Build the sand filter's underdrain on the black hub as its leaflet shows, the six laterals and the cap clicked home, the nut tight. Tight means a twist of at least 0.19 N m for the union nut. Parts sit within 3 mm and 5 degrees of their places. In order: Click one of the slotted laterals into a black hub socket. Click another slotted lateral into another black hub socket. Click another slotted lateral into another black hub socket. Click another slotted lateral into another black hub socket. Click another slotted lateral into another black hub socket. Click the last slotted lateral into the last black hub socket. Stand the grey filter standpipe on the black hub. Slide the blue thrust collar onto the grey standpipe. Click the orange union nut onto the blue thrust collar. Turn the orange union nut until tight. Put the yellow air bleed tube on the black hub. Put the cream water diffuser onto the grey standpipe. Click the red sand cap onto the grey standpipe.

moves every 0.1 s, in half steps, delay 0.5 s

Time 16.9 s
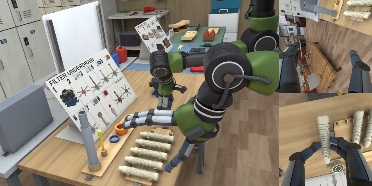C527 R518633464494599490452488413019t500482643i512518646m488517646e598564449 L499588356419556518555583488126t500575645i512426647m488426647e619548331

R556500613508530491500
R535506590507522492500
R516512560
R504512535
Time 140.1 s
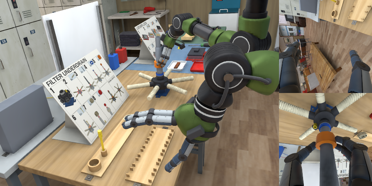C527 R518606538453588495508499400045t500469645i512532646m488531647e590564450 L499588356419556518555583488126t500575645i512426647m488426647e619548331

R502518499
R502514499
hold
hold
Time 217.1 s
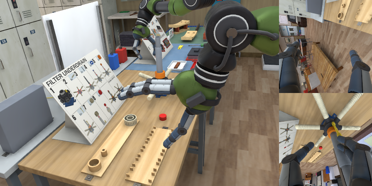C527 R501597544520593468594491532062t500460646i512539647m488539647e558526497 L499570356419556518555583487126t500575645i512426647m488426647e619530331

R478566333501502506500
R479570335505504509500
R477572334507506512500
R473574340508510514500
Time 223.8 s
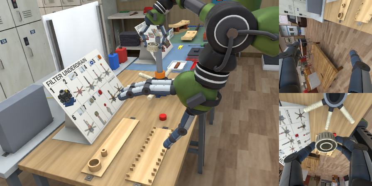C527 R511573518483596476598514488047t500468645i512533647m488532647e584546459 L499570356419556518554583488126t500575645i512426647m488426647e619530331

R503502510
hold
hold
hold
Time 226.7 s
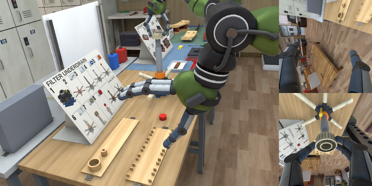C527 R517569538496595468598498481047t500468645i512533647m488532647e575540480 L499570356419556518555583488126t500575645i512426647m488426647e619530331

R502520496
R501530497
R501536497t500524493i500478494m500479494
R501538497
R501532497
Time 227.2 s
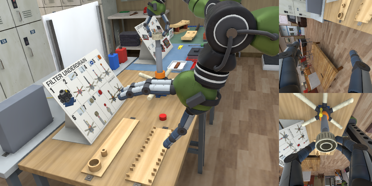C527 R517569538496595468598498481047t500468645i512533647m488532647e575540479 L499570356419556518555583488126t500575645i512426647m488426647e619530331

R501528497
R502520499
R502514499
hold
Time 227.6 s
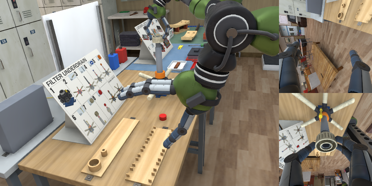C527 R517574538496595468598498481047t500468645i512533647m488532647e576541478 L499570356419556518555583488126t500575645i512426647m488426647e619530331

hold
hold
hold
hold
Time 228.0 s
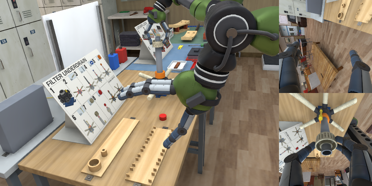C527 R517579538496595468598498481047t500468645i512532647m488532646e576541478 L499570356419556518555583488126t500575645i512426647m488426647e619530331

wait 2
Rt500512497i500489498m500489498
Rt500499500i500499500m500499500
Rt500499500i500501500m500501500
Rt500498500i500503500m500503500
Rt500498500i500504500m500504500
Rt500494500i500506500m500506500
hold
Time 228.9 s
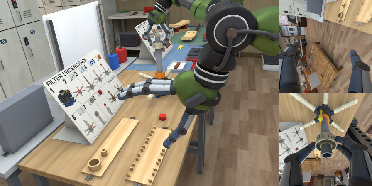C527 R517580538496595468598498481048t500468645i512533647m488532647e576541477 L499570356419556518555583488126t500575645i512426647m488426647e619530331

Ri500503500
hold
hold
R502494496
R502488496
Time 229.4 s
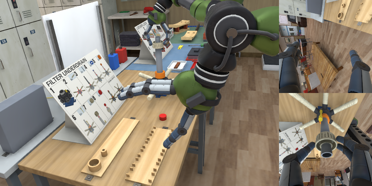C527 R517580538496595468598498481056t500464645i512537647m488536647e576541477 L499570356419556518555583488126t500575645i512426647m488426647e619530331

R502472496
R501454497
R502440499
R502432499
R502438499
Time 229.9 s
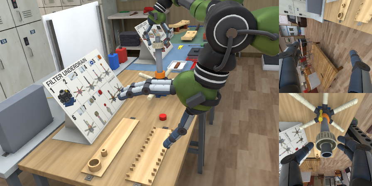C527 R517579538496595468598498481062t500460645i512539647m488539647e576541477 L499570356419556518555583488126t500575645i512426647m488426647e619530331

R501450497
R501466497
hold
hold
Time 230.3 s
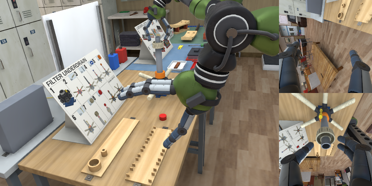C527 R517573538496595468598498481063t500460645i512539647m488539647e576541478 L499570356419556518555583488126t500575645i512426647m488426647e619530331

hold
hold
hold
hold
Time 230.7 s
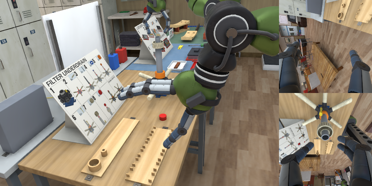C527 R517565538496595468598498481063t500460645i512539647m488539647e575540480 L499570356419556518555583488126t500575645i512426647m488426647e619530331

hold
R502506483506494503500t500508501i500492500m500492500
R501516465516490507500t500503500i500498500m500498500
R499542429528480512500t500511499i500492499m500492499
R499566397535470517500t500505500i500495500m500495500
R498592372534464515500t500505500i500495500
R497608361528460512500i500498500
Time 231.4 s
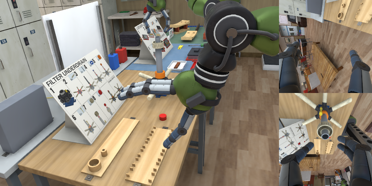C527 R517565538496595468598498481062t500460645i512539647m488539647e574540480 L499570356419556518555583488126t500575645i512426647m488426647e619530331

R497620361520458507500t500511498i500492499m500492499
R497628366513458502500t500500501i500498500m500498500
R497634370509456500500
R498638375507456496500t500495501
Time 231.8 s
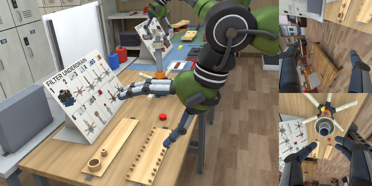C527 R516572527492598481600506493046t500469645i512532646m488532646e579544469 L499570356419556518555583487126t500575645i512426647m488426647e619530331

R497642377509454495500
R499644381509452495500
R497644386509450495500
R499638397510450497500
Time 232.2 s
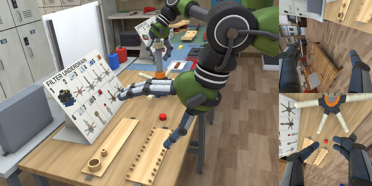C527 R515592506492599491598509517037t500474645i512527646m488527646e591547450 L499570356419556518555583488126t500575645i512426647m488426647e619530331

R499612418511458499500
R500582443509470500500
R501548465504482500500
hold
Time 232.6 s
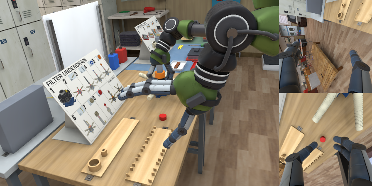C527 R515615487498600494591505542041t500470646i512528646m488529647e598546444 L499570356419556518555583488126t500575645i512426647m488426647e619530331

R500508493
hold
hold
hold
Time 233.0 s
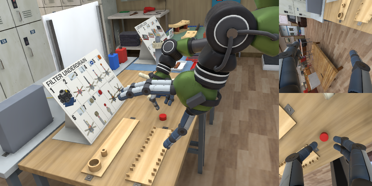C527 R514632474500600500579500561041t500470646i512528646m488529647e599546445 L499570356419556518555583488126t500575645i512426647m488426647e619530331

R502500499
hold
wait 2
R500500500
hold
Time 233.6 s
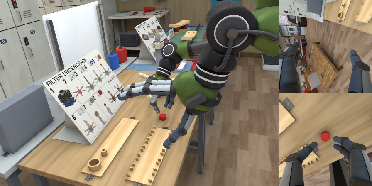C527 R514634473500600500578500563041t500470646i512528646m488529647e598546445 L499570356419556518555583488126t500575645i512426647m488426647e619530331

R499500503
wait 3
R500506500
R499514503
R498526504
R496534505
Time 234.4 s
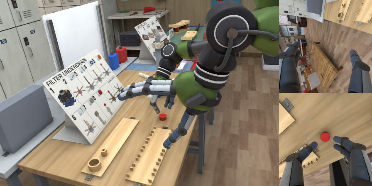C527 R514634473500600500578500563041t500470646i512528646m488529647e598546445 L499570356419556518555583488126t500575645i512426647m488426647e619530331

R496538505
R499538503
R500532500
R500524500
R500514500
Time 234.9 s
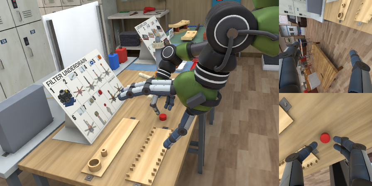C527 R514637473500600500578500563041t500470646i512528646m488529647e597547446 L499570356419556518555583488126t500575645i512426647m488426647e619530331

hold
hold
hold
R502500499
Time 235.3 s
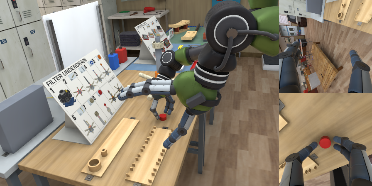C527 R513643474500600500578500563041t500470646i512528646m488529647e594547448 L499570356419556518555583488126t500575645i512426647m488426647e619530331

hold
Rt500504500i500496500m500496500
Rt500505500i500495500m500495500
Rt500505500m500495500
Rt500505500i500495500m500495500
Rt500505500i500495500m500495500
Rt500505500m500495500
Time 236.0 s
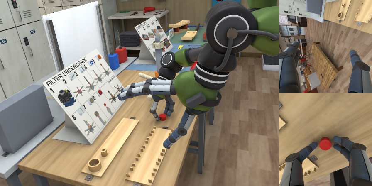C527 R513644474500600500578500563041t500470646i512528646m488529647e593547448 L499570356419556518555583488126t500575645i512426647m488426647e619530331

Rt500501500i500495500m500499500
Rt500504498i500497499m500497499
Rt500514495i500491497m500489497
Rt500522491i500485494m500483494
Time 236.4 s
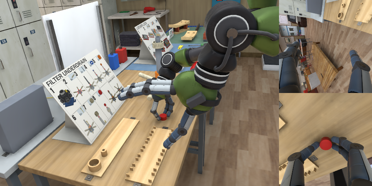C527 R514644474500600500578500563030t500476646i512523646m488523647e593547448 L499570356419556518555583488126t500575645i512426647m488426647e619530331

R500498500t500517494i500488496m500486495
R500494500i500488496m500485495
R500486500
R503472501
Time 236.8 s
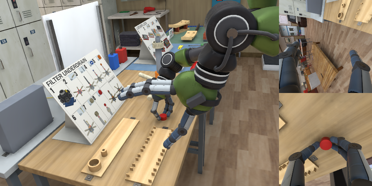C527 R514644474500600500578500563026t500478645i512520647m488522647e593547448 L499570356419556518555583488126t500575645i512426647m488426647e619530331

R503456505500502500500
R508432518498508501500
R512412537497516499500
R520390560496526500500
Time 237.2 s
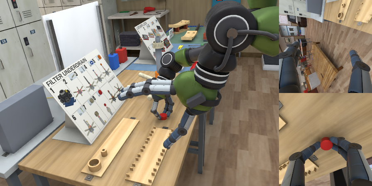C527 R513644474500600500578500563024t500480645i512519646m488522647e593547448 L499570356419556518555583488126t500575645i512426647m488426647e619530331

R522376579497532502500t500518493i500486495m500483494
R522366591500534504500t500520492i500484494m500481493
R521360597504534507500t500522490i500482493m500479492
R517358598507532508500
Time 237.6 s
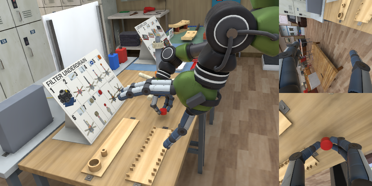C527 R514636475500600499579501561024t500480645i512519646m488522647e596547446 L499570356419556518555583488126t500575645i512426647m488426647e619530331

R514358598509532508500t500522491
R511358600509530508500t500521491
R507358602511528507500
R503360606510526506500
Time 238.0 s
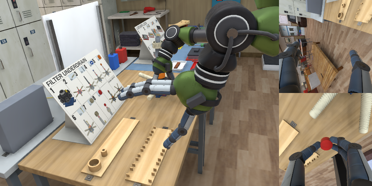C527 R517617488498600498588503547023t500480644i512519646m488522647e599546443 L499570356419556518554583488126t500575645i512426647m488426647e619530331

R501366610508524502500
R494376619502524499500
R491390622496524493500
R488420615489522488500t500516495i500487496m500483494
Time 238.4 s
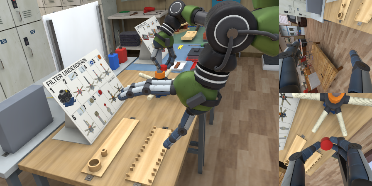C527 R519594503492600503595506531023t500481644i512519646m488522647e597546442 L499570356419556518555583488126t500575645i512426647m488426647e619530331

R488450599485520486500t500514495i500488496m500484494
R490478568488512486500
R496496537
hold
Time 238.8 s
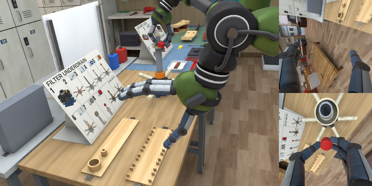C527 R519573522492599507598507518023t500481644i512519646m488522647e589547452 L499570356419556518555583488126t500575645i512426647m488426647e619530331

R501502502499502498500
hold
hold
hold
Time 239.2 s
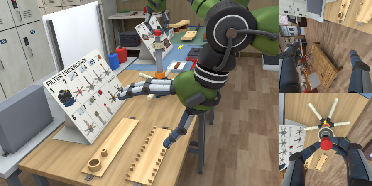C527 R517565537499600500600501508023t500480645i512519646m488521646e578544470 L499570356419556518555583488126t500575645i512426647m488426647e619530331

hold
hold
hold
hold
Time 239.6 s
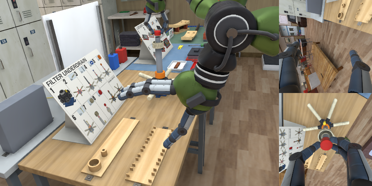C527 R517566538501600500600499507023t500480645i512519646m488521646e577543472 L499570356419556518555583488126t500575645i512426647m488426647e619530331

hold
R502498496
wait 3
R501500497498500501500
R502502499497500499500
R502508499495500499500
R503512501494500497500
R500516500
R500516500496500498500
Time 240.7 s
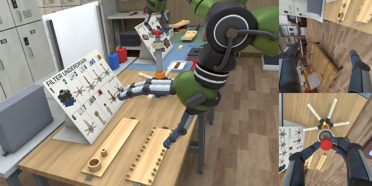C527 R517566538501600500600499507023t500480645i512519646m488521646e577543472 L499570356419556518555583488126t500575645i512426647m488426647e619530331

R502514499
R502510499
Rt500516495i500488496m500483494
Rt500518493i500486495m500482493
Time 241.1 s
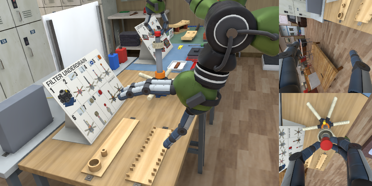C527 R517567538501600497600499507023t500480645i512519646m488521646e576543472 L499570356419556518555583488126t500575645i512426647m488426647e619530331

R502506499t500521492i500485495m500480492
Rt500522491i500484495m500479492
hold
hold
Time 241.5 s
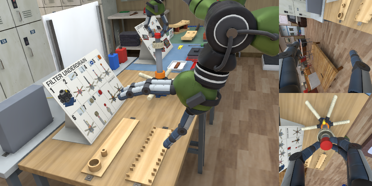C527 R517569538502600496600498507023t500480645i512519645m488521646e576543473 L499570356419556518555583488126t500575645i512426647m488426647e619530331

R501502497
R501500497
R502494499
R502490499
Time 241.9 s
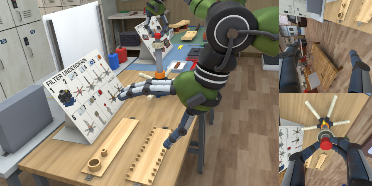C527 R517569538502600496600498507023t500480645i512518645m488521646e576543473 L499570356419556518555583488126t500575645i512426647m488426647e619530331

R502488499
R502488499t500519493i500486495m500481493
R501490497t500514495i500490496m500484494
hold
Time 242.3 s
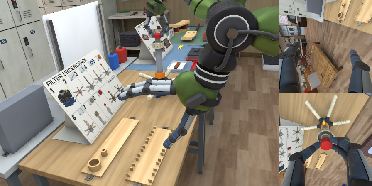C527 R517569538502600496600498507023t500480645i512518645m488521646e576543473 L499570356419556518555583488126t500575645i512426647m488426647e619530331

hold
Rt500515495
R502498499
hold
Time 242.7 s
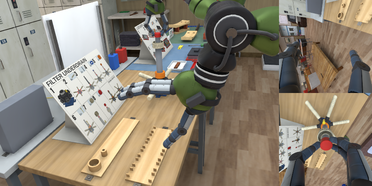C527 R517568538502600495600498507023t500480645i512518646m488521646e576542473 L499570356419556518555583488126t500575645i512426647m488426647e619530331

hold
R503500501497500499500
R501502502495500499500
R502506503495500499500
R501512502495500499500
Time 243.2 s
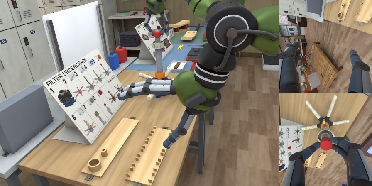C527 R517567538502600495600498507023t500479645i512519646m488521646e576542473 L499570356419556518555583488126t500575645i512426647m488426647e619530331

R501514502
R500512500
R502508499
hold
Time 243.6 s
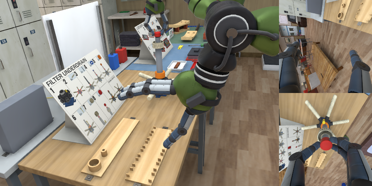C527 R517568538503600494600498507023t500479645i512519646m488521646e575542474 L499570356419556518555583488126t500575645i512426647m488426647e619530331

hold
hold
R501504497
R501510497
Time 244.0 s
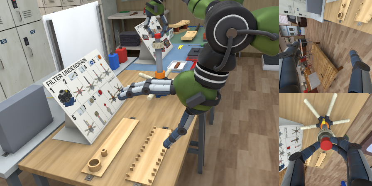C527 R517570539503600492600497507023t500479645i512519646m488521646e575542475 L499570356419556518555583488126t500575645i512426647m488426647e619530331

R501516497
R501520497
R501518497
Rt500516495i500489497m500483494
R503508498t500518493i500487496m500482493
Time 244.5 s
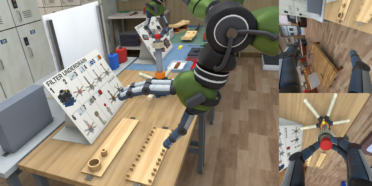C527 R517570539503600492600497507023t500479645i512519646m488521646e575542475 L499570356419556518555583488126t500575645i512426647m488426647e619530331

R502502499t500521492i500485495m500480492
R502494499t500522491m500479492
R502488499
hold
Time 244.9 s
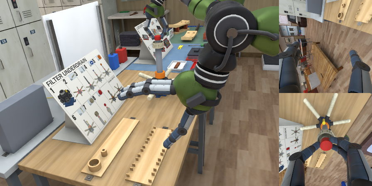C527 R516572539503600492600497507023t500479645i512518645m488521646e575542474 L499570356419556518555583488126t500575645i512426647m488426647e619530331

Rt500516495i500489497m500483494
Rt500517494i500488496
Rt500520492i500486495m500481492
Rt500522490i500484494m500479491
